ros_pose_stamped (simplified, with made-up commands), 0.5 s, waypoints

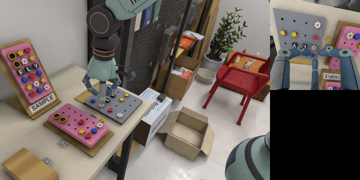R 456 263 57, -1 1 -100, 7 100 1, 25, tips 0 -20 133, 18 10 133, -18 10 132. Base. Camera 71 549 464, 52 -60 -60, -67 -73 15
pose: {position: {x: 0.4564, y: 0.2632, z: 0.0575}, orientation: {x: -0.036, y: -0.999, z: -0.003, w: 0.005}}
gripper: {position: 0.0247}
thumb: {thumb_x: 0.0000, thumb_y: -0.0204, thumb_z: 0.1328}
index: {index_x: 0.0177, index_y: 0.0100, index_z: 0.1325}
middle: {middle_x: -0.0176, middle_y: 0.0103, middle_z: 0.1323}
base: {forward: 0.0000, left: 0.0000, turn_left: 0.000}

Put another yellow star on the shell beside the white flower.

pose: {position: {x: 0.4436, y: 0.1884, z: 0.0332}, orientation: {x: -0.011, y: -1.000, z: -0.002, w: 0.001}}
gripper: {position: 0.0257}
thumb: {thumb_x: 0.0000, thumb_y: -0.0205, thumb_z: 0.1324}
index: {index_x: 0.0185, index_y: 0.0101, index_z: 0.1321}
middle: {middle_x: -0.0183, middle_y: 0.0106, middle_z: 0.1323}
base: {forward: 0.0001, left: 0.0001, turn_left: 0.000}
